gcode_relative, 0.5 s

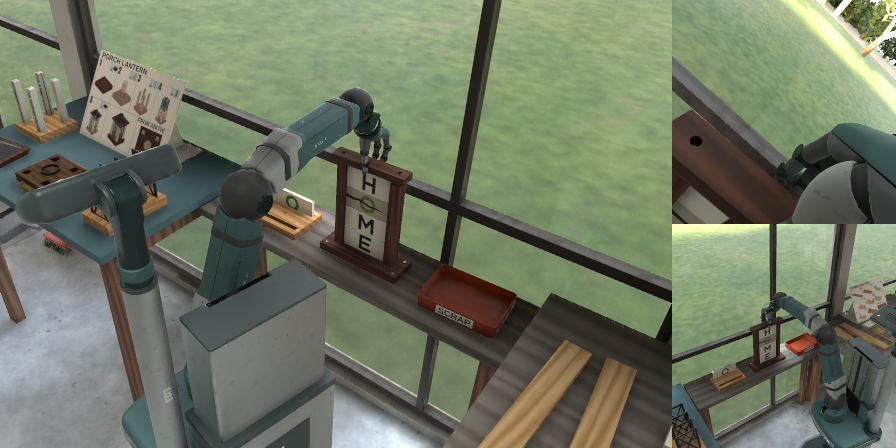R 203 -561 304, 2 1 -100, 20 -98 0, 34, tips 17 20 127, 24 69 126, 4 69 124. Base. Camera -746 424 1118, 59 -54 -59, -66 -75 3

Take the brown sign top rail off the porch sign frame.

G91 G1 X0.7 Y-0.2 Z13.2 A0.0 B0.0 C0.0 S19.1
